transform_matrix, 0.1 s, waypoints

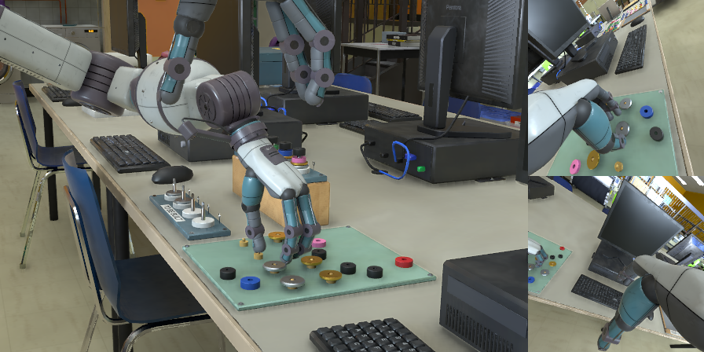R 585 -420 342, 0 0 -100, 100 0 0, 119, tips 21 -14 152, 30 130 154, 6 130 155. L 702 -54 45, 0 0 -100, -65 76 0, 42, tips 22 -27 154, 34 -90 155, 9 -88 154. Base. Camera 459 -1159 428, 19 95 -23, 98 -20 1
right matrix: 0.001 1.000 -0.001 0.585 1.000 -0.001 0.000 -0.420 0.000 -0.001 -1.000 0.342; gripper: 0.119; thumb: 0.021 -0.014 0.152; index: 0.030 0.130 0.154; middle: 0.006 0.130 0.155
left matrix: -0.764 -0.646 0.003 0.702 -0.646 0.764 0.003 -0.054 -0.004 0.000 -1.000 0.045; gripper: 0.042; thumb: 0.022 -0.027 0.154; index: 0.034 -0.090 0.155; middle: 0.009 -0.088 0.154
base: 0.000 0.000 0.000

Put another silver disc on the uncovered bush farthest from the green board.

right matrix: 0.001 1.000 -0.001 0.585 1.000 -0.001 0.000 -0.419 0.000 -0.001 -1.000 0.342
left matrix: -0.764 -0.646 0.003 0.702 -0.646 0.764 0.003 -0.054 -0.004 0.001 -1.000 0.029; thumb: 0.021 -0.027 0.154
